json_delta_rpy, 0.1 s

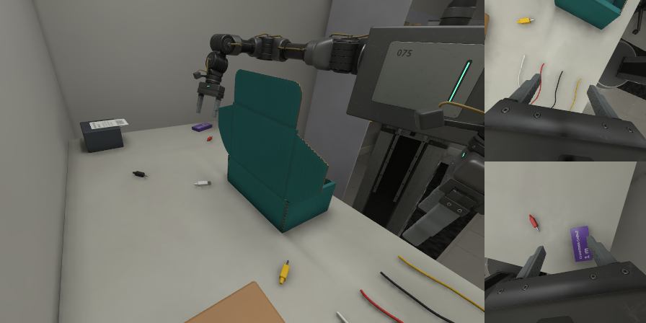R 407 -653 886, 33 11 -94, 30 -95 -1, 80. L 529 158 943, 1 -24 -97, -100 -6 0, 90. Base. Camera 914 166 1159, -59 -66 -47, -76 64 6

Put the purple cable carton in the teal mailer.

{"right": {"position": {"x": -2.5, "y": -8.5, "z": -0.5}, "rotation": {"roll": -0.1, "pitch": 0.3, "yaw": -1.1}}}
